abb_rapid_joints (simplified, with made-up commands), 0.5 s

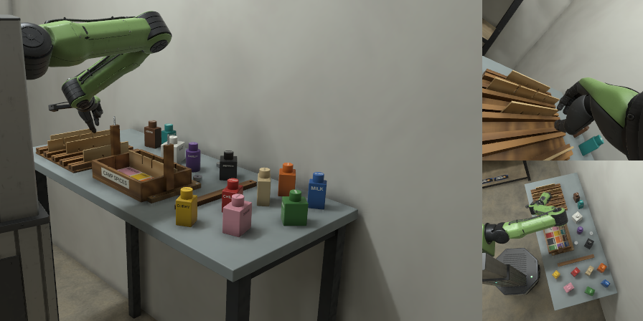R joints -42 102 132 -72 109, 432 -427 118, 25 -34 -91, 86 -36 37, 20, tips 15 30 125, 23 64 125, 6 64 125, -10 40 66. Torso joints 724. Base. Camera -1179 91 557, 78 -54 -32, -56 -83 4
MoveAbsJ [-41.7,101.6,132.2,-71.8,108.7], v10, fine, tool0;
g_MoveTo 19.7;
Set_thumb [14.5,29.6,124.6];
Set_index [23.4,64.3,125.3];
Set_middle [6.0,64.3,124.9];
Set_ring [-10.2,40.1,65.6];
Set_torso [723.6];
Set_base [0.0,0.0,0.0];

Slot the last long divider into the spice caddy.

MoveAbsJ [-37.6,96.2,133.1,-72.3,102.0], v80, fine, tool0;
g_MoveTo 19.3;
Set_thumb [14.6,29.5,124.6];
Set_index [23.3,64.1,126.1];
Set_middle [6.0,64.4,124.9];
Set_ring [-10.2,39.8,66.0];
Set_torso [678.4];
Set_base [0.1,0.0,0.0];
